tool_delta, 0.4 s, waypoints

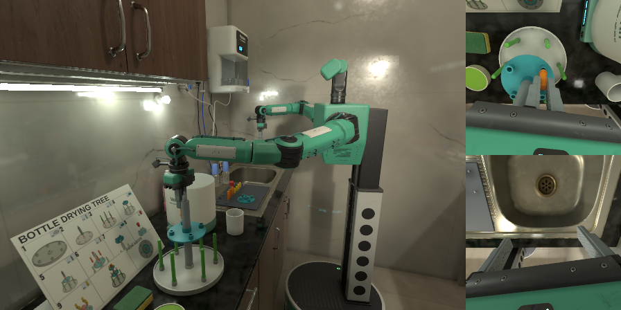R 202 320 1844, 0 100 0, 17 0 99, 110. L -190 374 827, 0 100 0, 49 0 87, 11. Base. Camera 609, 0 23 97, 100 2 0

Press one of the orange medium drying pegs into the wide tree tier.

R500500500 L498501516500500500489 B500500500
